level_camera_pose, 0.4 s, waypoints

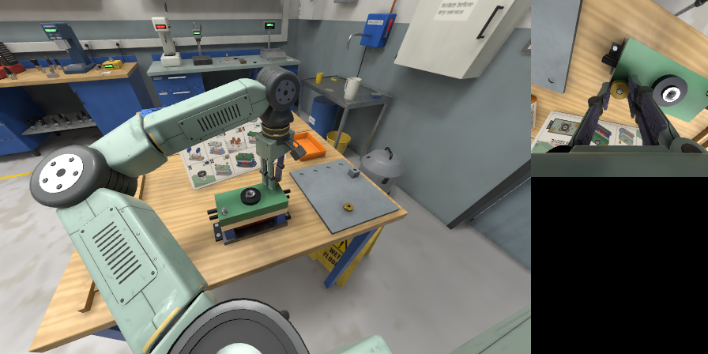R 24 351 374, 0 100 0, -72 0 -69, 27. Base. Camera 496, 0 68 74, 100 0 0
R506588344500600500428500431027 B500500500

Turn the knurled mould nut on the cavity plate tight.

R505588343500600500402500517022
